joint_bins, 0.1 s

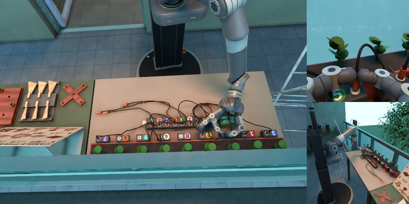R joints -19 63 11 100 80 -90 96, 759 118 117, 88 -44 -19, -45 -89 0, 0, tips 0 -14 158, 30 108 169, 0 9 159, -30 115 165. Torso joints 741. Base. Camera 961 -172 1009, -42 0 -91, 13 99 -7

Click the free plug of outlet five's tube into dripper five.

128 125 128 131 129 128 127 0 128 129 127 128 127 129 128 127 127 128 128 128 128 128 128 128
